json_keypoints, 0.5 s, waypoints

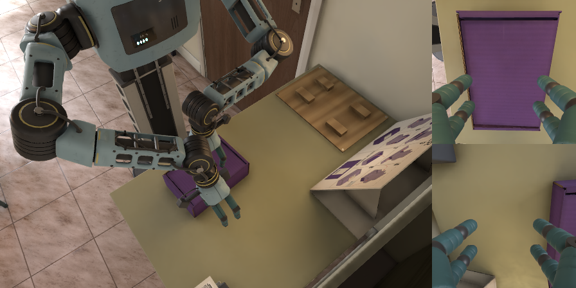R 534 -107 124, 25 8 -97, -97 2 -25, 66, tips 19 -40 131, 19 43 131, -19 42 131, -19 -43 131. L 379 -46 122, -2 0 -100, 100 7 -2, 77, tips 18 47 131, 19 -46 131, -19 -46 131, -19 46 131. Base. Camera 819 -288 938, -47 30 -83, 59 80 -5
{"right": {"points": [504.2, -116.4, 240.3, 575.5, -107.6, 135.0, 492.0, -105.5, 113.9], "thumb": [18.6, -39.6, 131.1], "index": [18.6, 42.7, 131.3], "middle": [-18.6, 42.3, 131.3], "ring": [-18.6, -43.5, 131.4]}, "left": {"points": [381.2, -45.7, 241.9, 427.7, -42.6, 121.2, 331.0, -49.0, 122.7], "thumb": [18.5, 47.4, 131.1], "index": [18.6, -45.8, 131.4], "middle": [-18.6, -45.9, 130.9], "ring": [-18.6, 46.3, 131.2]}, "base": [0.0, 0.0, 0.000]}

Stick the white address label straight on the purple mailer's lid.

{"right": {"points": [480.9, -164.7, 221.5, 577.9, -171.0, 145.0, 531.1, -165.7, 108.4], "thumb": [18.6, -26.3, 131.2], "index": [18.6, 27.6, 131.3], "middle": [-18.6, 27.3, 131.3], "ring": [-18.6, -29.0, 131.4]}, "left": {"points": [397.0, -26.1, 249.5, 454.9, -22.7, 133.2, 355.2, -29.4, 126.4], "thumb": [18.4, 48.6, 131.1], "index": [18.6, -48.1, 131.3], "middle": [-18.6, -48.2, 131.5], "ring": [-18.6, 48.5, 130.8]}}
